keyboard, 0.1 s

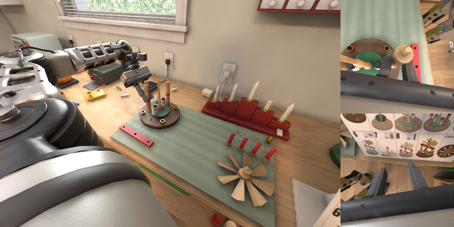R 467 233 -120, 12 87 49, 97 0 -24, 44. L -92 303 453, 47 74 -48, -71 0 -70, 20. Base. Head 49 41. Camera 1328, 0 65 76, 100 0 0

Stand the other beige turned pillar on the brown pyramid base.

L> f9 x20
